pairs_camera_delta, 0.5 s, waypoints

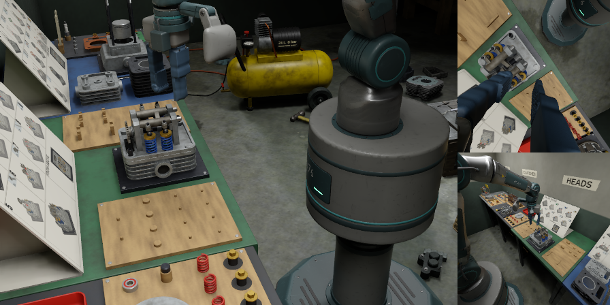R -101 -120 1090, 4 87 49, 79 28 -55, 40. Base. Camera 635, -4 -86 -51

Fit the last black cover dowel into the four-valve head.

position x=+67 y=-25 z=+8 rotation rx=+0.9 ry=-0.2 rz=+0.0 | base forward=+0 left=+0 turn_left=+0.0
